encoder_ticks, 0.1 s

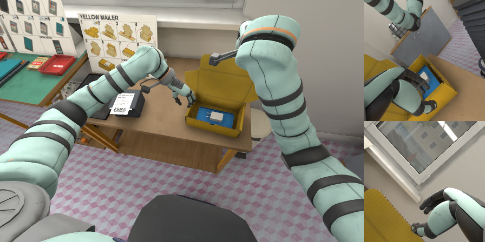R joints 68 12 -23 111 35 -123 79, 608 -35 998, 49 1 -87, 87 1 49, 30, tips 12 18 104, 18 60 105, 3 61 105. L joints 61 49 -38 93 123 -88 -25, 526 117 808, 0 -7 -100, 8 99 -7, 24, tips 13 -21 104, 18 -58 105, 3 -58 105. Torso joints 149. Base. Head 14 45. Camera 201 21 1243, 49 17 -86, 24 -97 -6
2816,2185,1785,3312,2448,653,2952,30,12,18,104,18,60,105,3,61,105,2743,2604,1612,3106,3442,1045,1759,24,13,-21,104,18,-58,105,3,-58,105,149,0,0,2048,2210,2558

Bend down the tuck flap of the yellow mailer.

2807,2190,1778,3313,2440,667,2952,30,12,19,104,18,60,105,3,60,105,2737,2597,1611,3100,3434,1049,1750,24,13,-21,104,18,-58,105,3,-58,105,149,0,0,2048,2209,2558
